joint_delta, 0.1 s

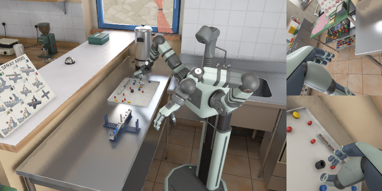R joints 156 34 -84 113 -41 4 -26, 234 -628 120, 1 0 -100, 74 -68 0, 27, tips 13 19 104, 20 59 105, 5 59 105, -8 34 55. L joints 167 39 38 102 60 -24 -34, 494 267 354, 0 0 -100, -100 0 0, 81, tips 13 10 103, 18 -89 104, 3 -89 105, -11 -90 102. Torso joints 730. Base. Camera 975 1039 1005, -38 -79 -49, -90 43 0

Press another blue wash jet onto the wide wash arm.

R448590449402411503510501t500500500i500500500m500500500r500500500 L500500500501500501500500 B500500500
